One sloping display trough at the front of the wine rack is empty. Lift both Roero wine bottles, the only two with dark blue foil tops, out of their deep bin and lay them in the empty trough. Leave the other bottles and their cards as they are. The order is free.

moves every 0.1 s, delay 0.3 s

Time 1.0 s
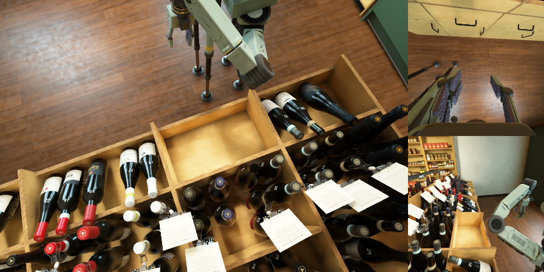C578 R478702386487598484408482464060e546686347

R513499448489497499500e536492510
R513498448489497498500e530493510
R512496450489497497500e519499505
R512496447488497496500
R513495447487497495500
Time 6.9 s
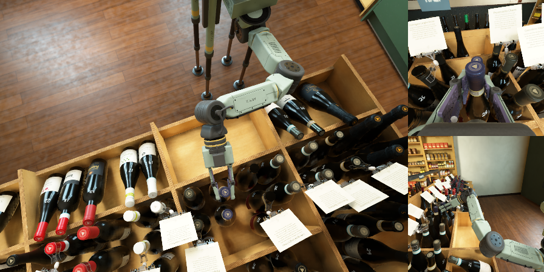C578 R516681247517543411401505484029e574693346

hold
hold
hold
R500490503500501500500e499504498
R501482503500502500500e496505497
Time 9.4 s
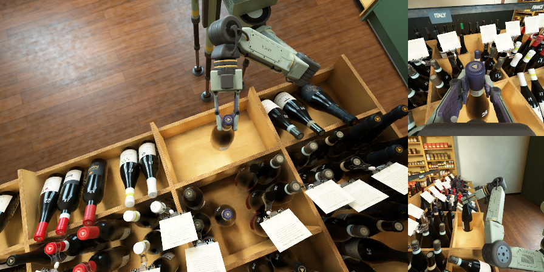C578 R517664296505542409400504496029e588691353

R495540522501498500500e504500503
R496535518e500499502
R497529515500498499500e501495503
R499524510e502491506
R501517501500498500500e503494505
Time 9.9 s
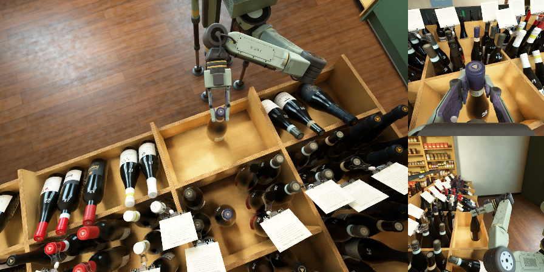C578 R514689309509542410400504492029e593692355

R503511491499497500500
R507502479496496501500
R511498469495495501500
R513500463494493500500
R513503461493492499500e498504497
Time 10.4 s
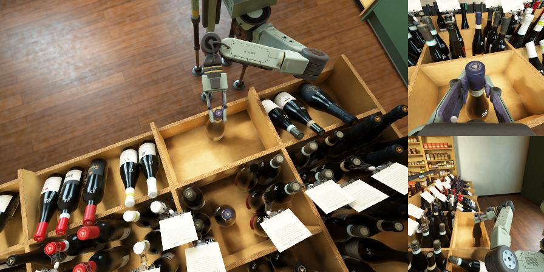C578 R513702311512541410401504488029e595690357

R511506462493492498500
R511509463494493497500
R511511465496494497500
R510512469500495498500
R508513476506497501500
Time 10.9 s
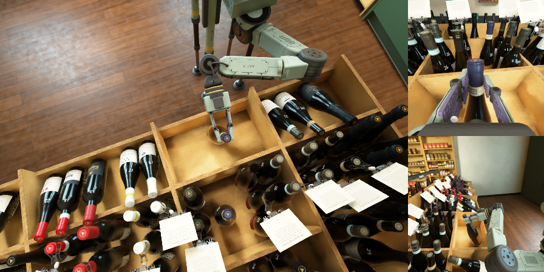C578 R519702292525531408403502475029e594691356

R505513486511499503500e500512493
R500515498513500505500
R497517506514500505500
R497514506513500505500
R498511504510500504500
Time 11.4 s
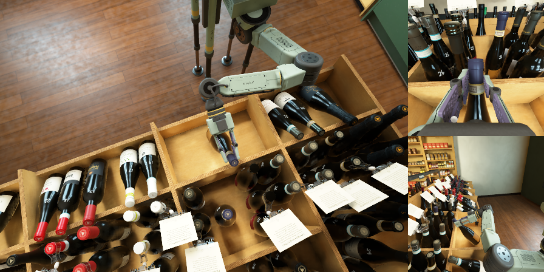C578 R524708277532537413406504467028e592694353

R500508501507500503500
R500505500504500501500
hold
R500500500501500500500
hold
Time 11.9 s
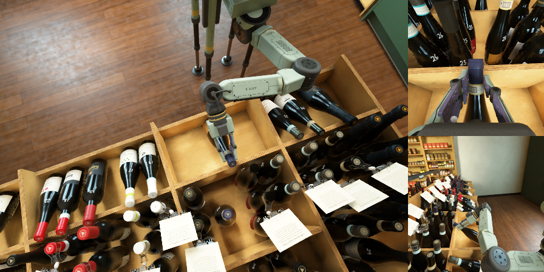C578 R523716279528555422405503468028e592698351

R499500501
R499501501501500500515
hold
hold
hold
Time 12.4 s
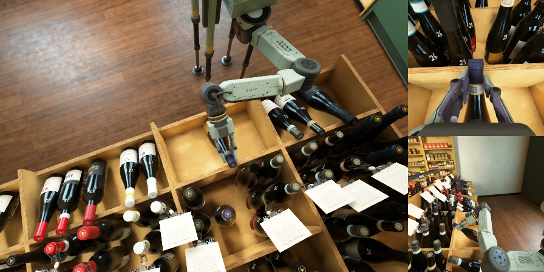C578 R524716278528556422405503468028e592698351

hold
hold
hold
hold
hold
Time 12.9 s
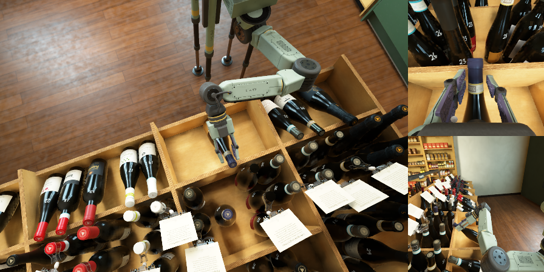C578 R523717279528557423405503468044e591698351

R498495506500500500516
R495489513
R490480518499500499500
R485473516497500499500e486486500
R480470502495499498500
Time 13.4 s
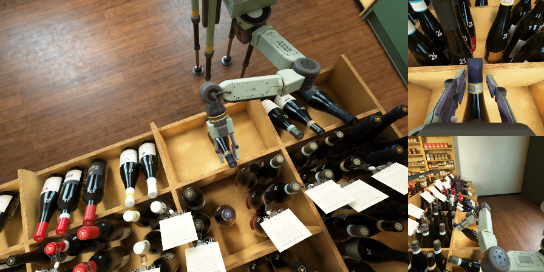C578 R523716279528557423405503468044e591698351

R478468485493499497500
R477467474491499496500
R479468470490499496500
R484471464491500496500e473501491
R492477459492500497500e479511488
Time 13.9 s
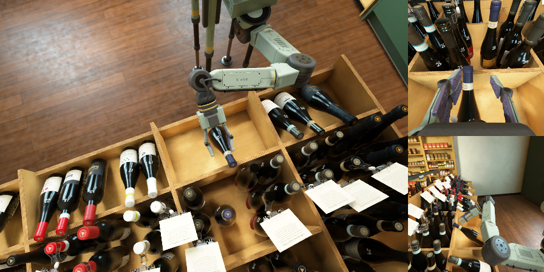C578 R514702282530551419406504467059e582689351

R502487455493500498500e487511491
R509492454493500497500e492508494
R511495457494500498500
R510497463496500499500
R508497474497500499500
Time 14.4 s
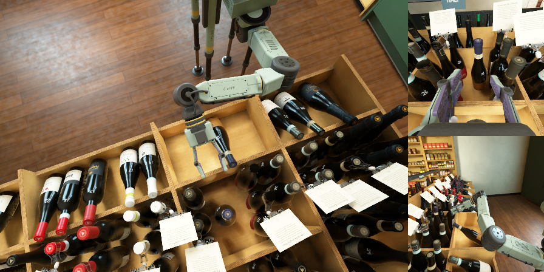C578 R508688262535537414407504464059e568689347

R506498483498501499500
hold
R501501497
R500501499499500500500
hold
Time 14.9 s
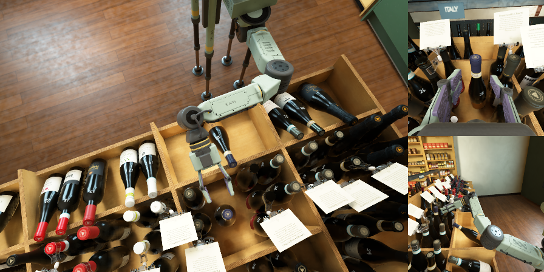C578 R512686245536530412407505464060e565691345

hold
hold
hold
R502501495500500500489
R505503489
R508507481
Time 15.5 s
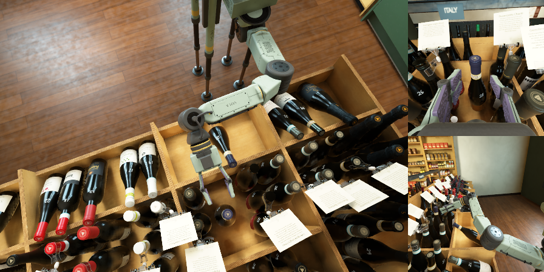C578 R513686245536529411407504464060e565691345

R510510475
R510509474
R509507478
R506505485
R504503490
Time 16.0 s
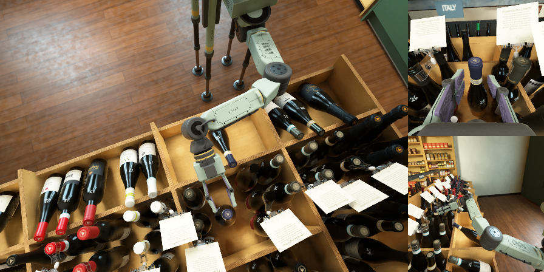C578 R516689237536529411407504464048e564694344

hold
hold
R500500500500500500460
R500500500500500500460
R500500500500500500460
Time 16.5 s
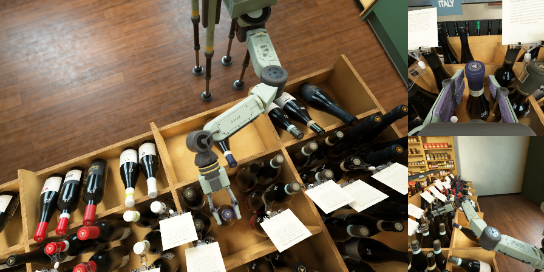C578 R519691229536529411407504464049e562696342

R500499500500500500460
R500499500500500500462
R500500500
hold
hold
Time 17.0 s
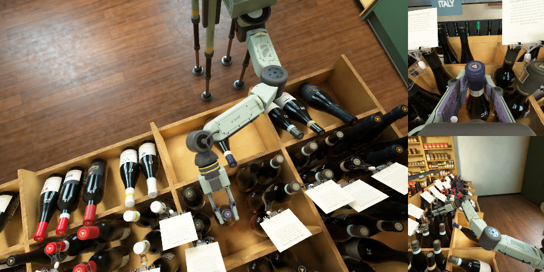C578 R519691229536529411407504464029e562696342

hold
hold
R501497497502501500500
R503494493503501501500
R504486490505504502500
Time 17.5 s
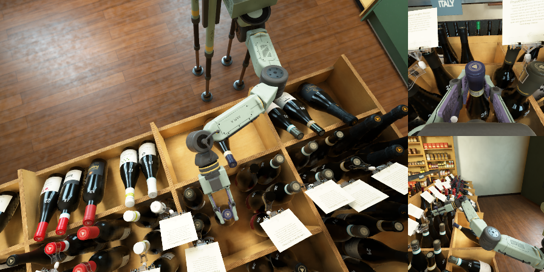C578 R519691229536529411407504464029e562696342

R504477490506507502500
R503466492504511501500
R502462496502513500500
R502469498501511500500
R501480500500508500500
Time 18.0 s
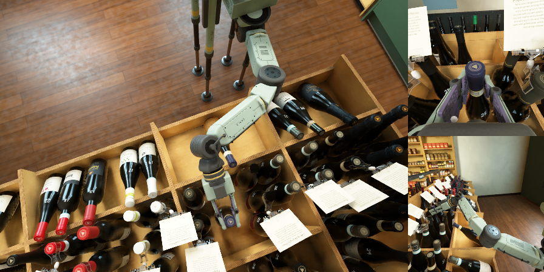C578 R521688225529539413405505470029e558695343

R499490500
R500494501
hold
R500496502
hold
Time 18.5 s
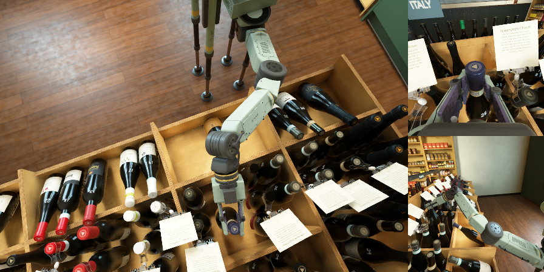C578 R521676223514543411401505487029e558691344

R499495503
R498491505500501500500
R497484509
R495471516499502500500e500493504
R491461521498504500500e498493504
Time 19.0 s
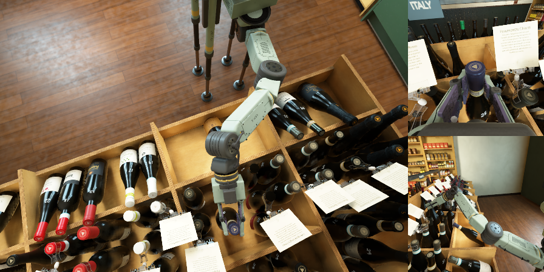C578 R521676223514542411401505487029e558690345

R490455525499505501500e495487507
R489453528499505501500e493485509
R488456531498504500500e497486508
R486465533498503500500e501493506
R483474536498503500500e506497503
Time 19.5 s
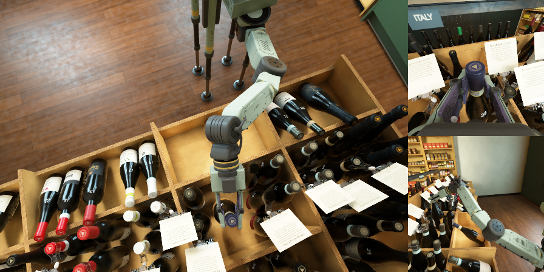C578 R518662231509544410400505492029e556686347

R482484540e511500501
R481492545e512506498
R479500547e511508497
R479506547e511506498
R480510546e510505498
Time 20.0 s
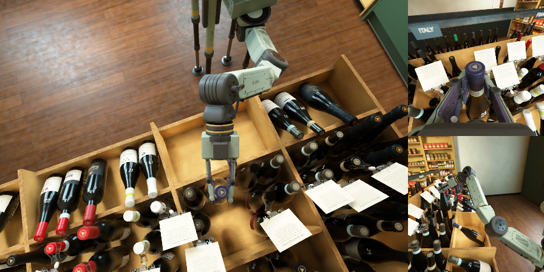C578 R510646250504543410400505498029e557682349

R482517543e509507497
R482524540e507510495
R485531536500498500500e509509496
R488536531500497500500e509509497
R489541528e507513495
